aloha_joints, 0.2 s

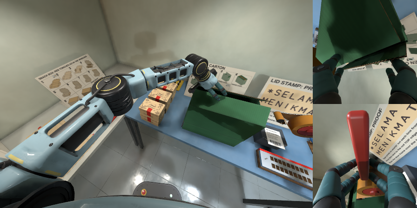R joints 153 118 -133 52 144 -59 71, 412 -736 294, 99 8 -12, -9 -35 -93, 16, tips 18 -18 129, 19 14 128, -19 15 128, -19 -17 129. L joints 90 -13 -86 47 93 -48 -98, 573 -247 315, 29 -65 -71, 91 41 0, 106, tips 19 60 131, 19 -62 131, -19 -60 131, -19 60 131. Torso joints 772. Base. Head 6 49. Camera 131 3 669, 65 7 -75, 10 -100 0
[1.564, -0.223, -1.504, 0.824, 1.622, -0.833, -1.713, 0.95, 0.019, 0.060, 0.131, 0.019, -0.062, 0.131, -0.019, -0.060, 0.131, -0.019, 0.060, 0.131, 2.668, 2.059, -2.320, 0.905, 2.512, -1.029, 1.239, 0.14, 0.018, -0.018, 0.129, 0.019, 0.014, 0.128, -0.019, 0.015, 0.128, -0.019, -0.017, 0.129, 0.772, 0.000, 0.000, 0.000, 0.098, 0.851]

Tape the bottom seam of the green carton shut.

[1.542, -0.215, -1.598, 0.884, 1.512, -0.751, -1.494, 0.93, 0.019, 0.059, 0.131, 0.019, -0.060, 0.131, -0.019, -0.060, 0.131, -0.019, 0.060, 0.131, 2.693, 2.124, -2.370, 0.954, 2.505, -0.983, 1.215, 0.01, 0.018, -0.005, 0.124, 0.019, -0.007, 0.118, -0.019, -0.009, 0.115, -0.019, 0.008, 0.117, 0.771, 0.000, 0.000, 0.000, 0.101, 0.851]
